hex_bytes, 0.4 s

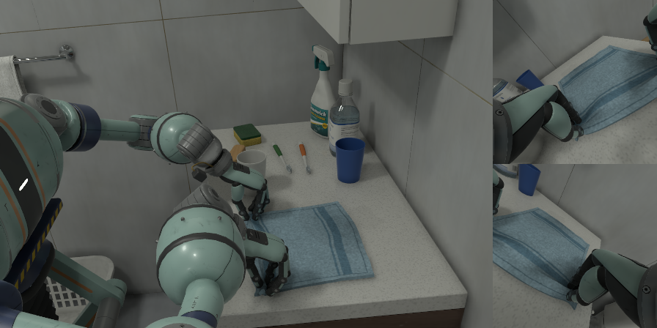R -4 601 620, 1 100 1, 99 -1 11, 3, tips 15 33 125, 21 50 125, 4 52 126, -13 47 122. L -30 600 831, 1 100 0, -99 1 -11, 5, tips 16 -33 125, 21 -52 126, 4 -53 126, -13 -47 122. Camera 1479, -4 49 87, 100 7 0

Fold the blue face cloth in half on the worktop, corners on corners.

800800800800800800FFF83394270D7EF73A77A8037917B7800800800800800800800800800FFF8535E16CE7E890F7628088B17A9800800800
